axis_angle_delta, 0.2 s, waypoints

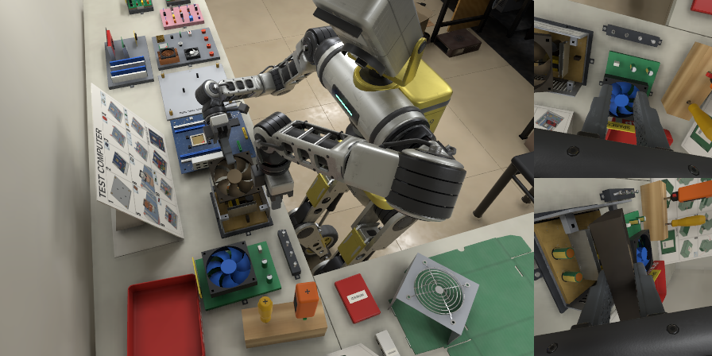R 362 -137 136, 4 88 -47, 2 47 88, 24. L 333 108 265, 0 0 -100, 10 99 0, 25. Base. Camera 535 563 996, -23 -56 -80, -92 38 -1

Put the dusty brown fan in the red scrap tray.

right position: -0.1 -0.2 4.2; rotation: 0.98 -0.14 0.14 0.3; gripper: 0.0
left position: 0.0 0.0 0.0
base: 0.0 0.0 0.0
